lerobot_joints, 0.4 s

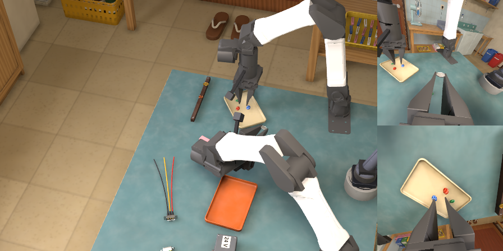R joints -2 10 113 57 92 100, 370 -274 35, -1 -4 -100, 98 -21 -1, 22. L joints 33 39 86 64 16 82, 301 -69 142, -56 -78 -27, -81 58 2, 19. Camera 296 1124 1530, 12 -64 -76, -99 -14 -4
{"right_j1.pos": -1.9, "right_j2.pos": 10.0, "right_j3.pos": 113.2, "right_j4.pos": 57.5, "right_j5.pos": 92.3, "right_j6.pos": 100.5, "right_grip.pos": 29, "left_j1.pos": 33.3, "left_j2.pos": 39.2, "left_j3.pos": 85.6, "left_j4.pos": 64.2, "left_j5.pos": 15.9, "left_j6.pos": 81.8, "left_grip.pos": 25}

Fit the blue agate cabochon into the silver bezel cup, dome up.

{"right_j1.pos": -1.4, "right_j2.pos": 7.5, "right_j3.pos": 117.1, "right_j4.pos": 56.7, "right_j5.pos": 94.5, "right_j6.pos": 101.8, "right_grip.pos": 29, "left_j1.pos": 33.3, "left_j2.pos": 39.2, "left_j3.pos": 85.6, "left_j4.pos": 64.2, "left_j5.pos": 15.9, "left_j6.pos": 81.8, "left_grip.pos": 23}
